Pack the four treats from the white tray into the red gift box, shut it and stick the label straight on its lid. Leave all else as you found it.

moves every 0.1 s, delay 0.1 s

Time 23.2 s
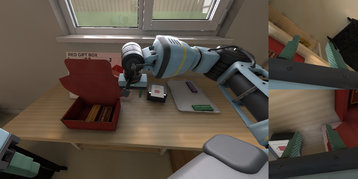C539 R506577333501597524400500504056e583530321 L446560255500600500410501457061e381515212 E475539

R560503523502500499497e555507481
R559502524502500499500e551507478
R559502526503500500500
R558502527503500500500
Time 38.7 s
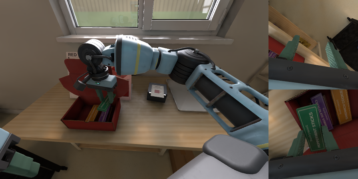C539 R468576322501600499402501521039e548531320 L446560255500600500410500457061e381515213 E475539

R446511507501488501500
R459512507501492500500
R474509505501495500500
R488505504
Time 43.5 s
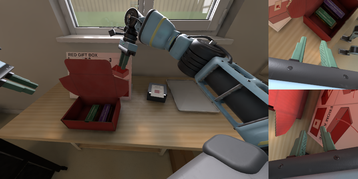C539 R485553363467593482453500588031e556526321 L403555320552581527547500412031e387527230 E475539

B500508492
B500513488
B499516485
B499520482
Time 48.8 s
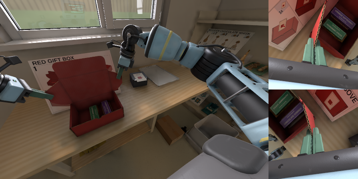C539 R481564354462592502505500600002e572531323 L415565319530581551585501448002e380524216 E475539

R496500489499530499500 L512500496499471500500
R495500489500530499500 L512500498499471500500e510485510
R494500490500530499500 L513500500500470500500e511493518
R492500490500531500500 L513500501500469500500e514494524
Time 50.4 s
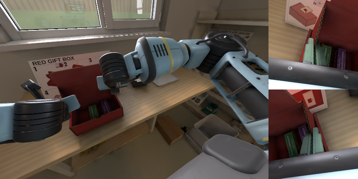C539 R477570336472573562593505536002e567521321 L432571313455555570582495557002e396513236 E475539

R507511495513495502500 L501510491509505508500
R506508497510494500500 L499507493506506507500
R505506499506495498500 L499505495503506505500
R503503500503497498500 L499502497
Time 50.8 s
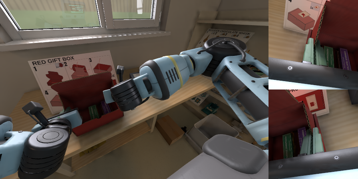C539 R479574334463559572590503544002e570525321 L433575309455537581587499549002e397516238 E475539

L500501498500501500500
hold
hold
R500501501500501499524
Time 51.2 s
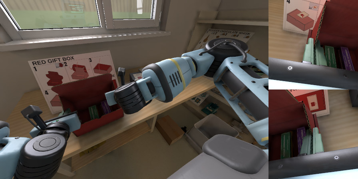C539 R480575333461557572588501548002e572525321 L433576309456536583589501546002e396516238 E475539

hold
R500500500
hold
R501498497e500494499
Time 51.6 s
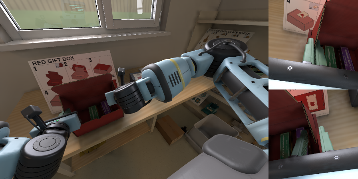C539 R480575334462558572588500547026e571525321 L433576309456536583588501547002e396516238 E475539

R505492490
R509484486500498499504
R515474491500491497500
R517468502499484493504e544478488
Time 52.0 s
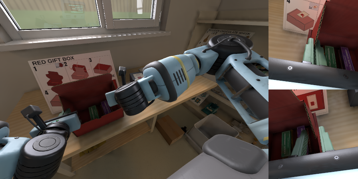C539 R482571330461558572588499548030e573522321 L433576309456536583589501546002e396516238 E475539

R514468515498480490500e545477484
R509472524497477489500e540486485
R503475525497476489505
R493475521498475489500
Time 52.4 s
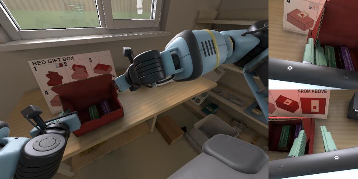C539 R488559336451565558570490570034e591514315 L433576309456536583589501546002e396516238 E475539

R485476517498474489500
R478477512498472488504e479502507
R464480501497468486500e457506513
R451483488497464484504e436501511
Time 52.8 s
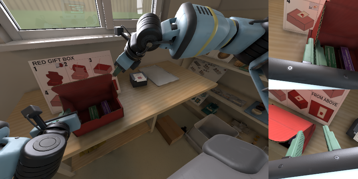C539 R482548343445576535536484592043e589513315 L433576309456536583589501547002e396516238 E475539

R444486479497464484500
R445490475497468486500
R450495473498472488500
R456500473498475490500
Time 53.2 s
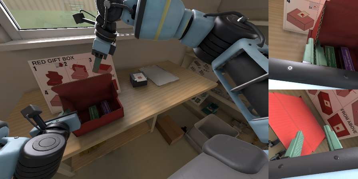C539 R460541335454589504482487598047e558512317 L433576309456536582589501547002e396516237 E475539

R469506475499482493500
R484511477500490496500
R497513481501496498500
R504513485501499500500
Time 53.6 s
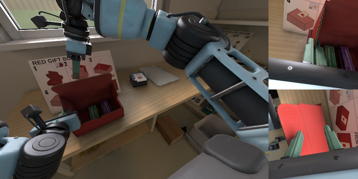C539 R446543324466594491455492589047e538513311 L433576309456536582589501546002e396516237 E475539

R507514488502500501500
R506517491502500501500
R504521494503500501500
R502523497504500502500e511503505
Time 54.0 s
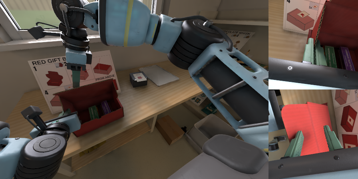C539 R448549318465593492454490588047e543514314 L433576308456536583589501547002e396516238 E475539

R500523501504500502500e509504504
R499521505504500501500e504508504
R499515505e501505502
Re501502501
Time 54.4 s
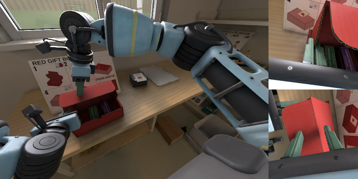C539 R449557317463593496454485587048e546516316 L432576309456537582588501547002e396516238 E475539

R500502502501501501500
hold
hold
L501499500502501500520
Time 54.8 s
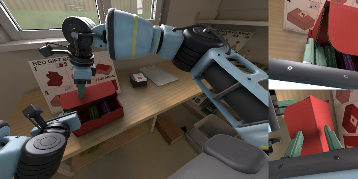C539 R448558317462593497454484587048e546517316 L432576309456537582588501547002e396516238 E475539

hold
hold
hold
L500500499
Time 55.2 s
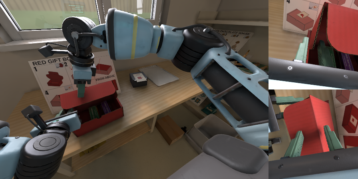C539 R448558318462593497454484587047e546517316 L433576309457536583589500546022e396516238 E475539

L503497492
L507494485
L511492481e504492500
L508491479499500499500e502490496
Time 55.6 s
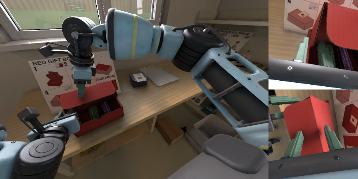C539 R448558317462593497454484587047e546517316 L434575305457536583589500546022e396516237 E475539

L492494480494501494500e481497473
L475499484488503488507e458507445
L463504492483505483500e454513428
L459507500480506479500e462520428
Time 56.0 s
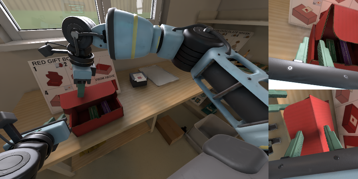C539 R448558318462592497454484587047e546517316 L431572297462547580589496545028e387515225 E475539

L462508511480507478511e474527448
R499502502 L468509525481506478500e487527481
L471511533482506479517e497520506
L475512533483506482500e502513518
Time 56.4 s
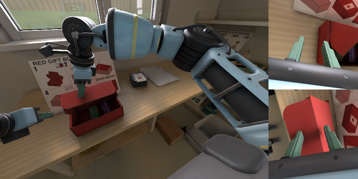C539 R448558318462593498454484587047e546517316 L415575302489576564589479540040e376525205 E475539

L478511530485505484500e507509528
L481511528486505484500
L483513527487504486532
L487515526489504489500
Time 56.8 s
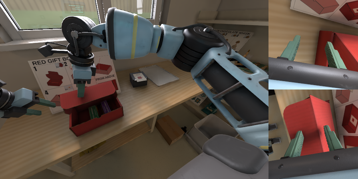C539 R448558317462593497454484587047e546517316 L405579315516588545585465539057e378530215 E475539

L491517525491503490500
L492518524492502491510
L505520525493502493500
L524522526496501495500
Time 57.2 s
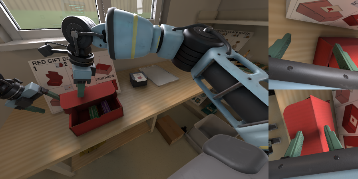C539 R448558317462593497454484587047e546517316 L401586326533589530580457541096e386536232 E475539

L536522521498500498500
L537520513
L529516502
L517513490
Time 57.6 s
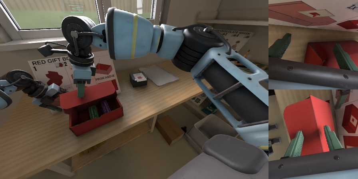C539 R448558317462593497454484587047e546517316 L414595334538589526579455542096e395542243 E475539

L507508489
L502503495
hold
hold
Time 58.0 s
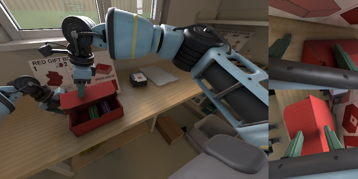C539 R448558317462593497454484587048e546517316 L419598332537589527578454542096e393543241 E475539

R500507501503500501500
R501512499506499502500
R501514497507498503500
R501515497507499504500
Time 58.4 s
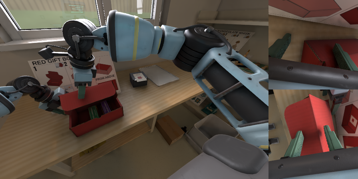C539 R449560317461592500454480586047e547517316 L419598332538589527578454542096e392543240 E475539

R501516498507500504500
R501517499507500504500
R500517500508500504500
R499517501508501504500
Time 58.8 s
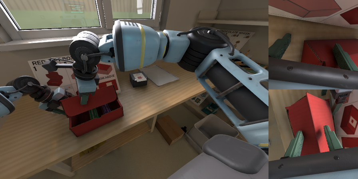C539 R450566315456589509454469583047e551518318 L419598332538589527578454543096e392543240 E475539

R499517501508501504500
R500517500508500505500e504500501
R501516499509500505500
R502514498509501505500
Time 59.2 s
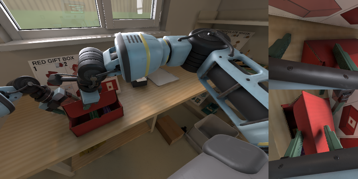C539 R450573314451585518456457579047e553519318 L419599332538589527578454543096e392543240 E475539

R502514496508501504500
R502514496507500504500
R502514496506500503500
R502512496505500502503
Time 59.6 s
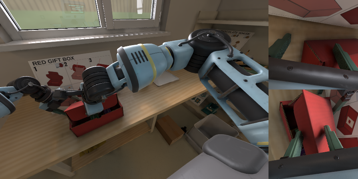C539 R451578313445578529460445573048e554520319 L419599332538589527578454543096e392543241 E475539

R502509497500500500500
R502504497495500498504
R502502496492500496500 L501501499
R502502495490500495515e500496499
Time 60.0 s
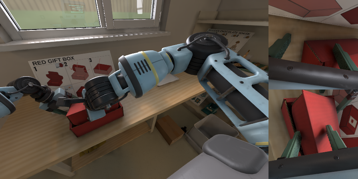C539 R452581311445578530460444573057e554521319 L419599332538589526578454542096e393543241 E475539

R503503493489500494500
R504502493490500494507
R504505492492499496500
R504508493495500497500
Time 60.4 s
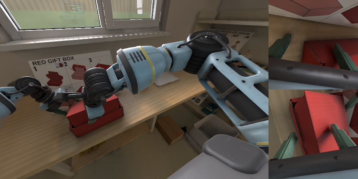C539 R453582308451586518456459580078e553520319 L419599331538589526579455542096e393543241 E475539

R503513495498500499500
R502515496500500500500
R501515497501500501500
R501514497502500501500
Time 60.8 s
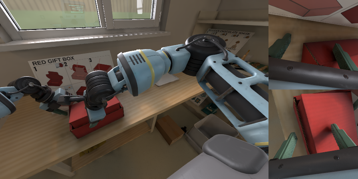C539 R454586306453587515456462581078e553523319 L419599331537589526579455542096e393543241 E475539

R500512498
R500511499501500500500
R500509500
R500509500
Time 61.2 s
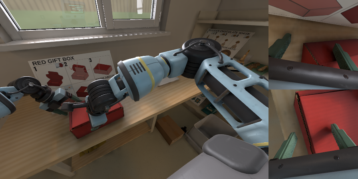C539 R455591305452586517456460580078e553525320 L419599331537589526579455542096e393543241 E475539

R500506500500500500500
hold
hold
R501491500e501491498 L496491500
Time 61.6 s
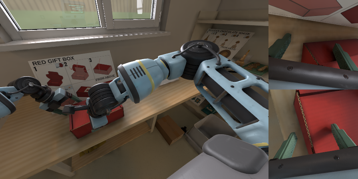C539 R455593305451585518457459580078e552526320 L419599331537589526579455542096e393543241 E475539

R504478502500500500493e506483497 L493481501500501500496
R514467513504502500500 L492471500500502500500
R527465526508505500493 L494466499500505502477
R537474538511507501500 L497461494501515506500
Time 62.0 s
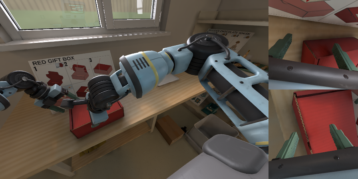C539 R458585308452585520457457580071e556520319 L417592331538589525579455540092e393540240 E475539

R541484545513508501495e542492499 L502460489501526509471
R542492548514508500500e540496498 L504467485501533511500
R543495549515509500494e538499497 L504477484502537512475
R543497549515509500500e537504497 L503485485502537513500
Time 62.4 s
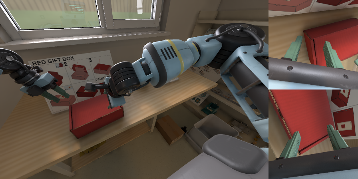C539 R474577326454579541467442574060e574516319 L417576327533593515593465509049e395531242 E475539

R543498549515509500495e536507496 L503487485501537513477
R543500548514509500500e534511496 L504489485501537512500e506485501
R542501548514508501497e532514495 L503489485502537512493
R542504548515508501500e530516495 L502488486502536512500
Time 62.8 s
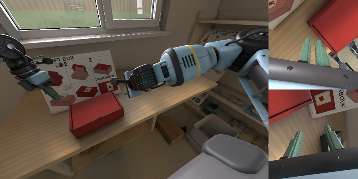C539 R493576348460567563476426564049e590519317 L418570320519598502588484456012e397525243 E475539

R542507547515509500500e527517495 L502490487501533511500
R541512544514509500500e522519496 L502492491501526509500
R538516540512508500500 L501495494501518506500
R528515530509506500500 L501497497500509503500
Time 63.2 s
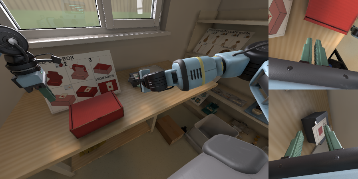C539 R511578368468551580484414549046e601527315 L419565315503600500559498419008e397520241 E475539

R518513520506503500500
R509507510504501500500 L500500500500500500500
hold
hold
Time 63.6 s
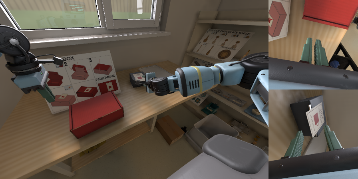C539 R519584378473542586487409540046e605533315 L420565314500600500552500415008e397519240 E475539

hold
R497504506500501500500
R494507512
R493508515500501500500
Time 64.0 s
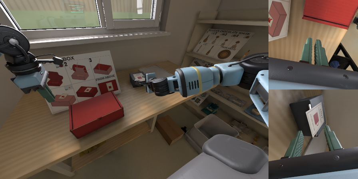C539 R519585379473542587487409540046e604534315 L420565314500600500552500415008e397519241 E475539

R494506516e486500506
R496505515
R496503513
hold
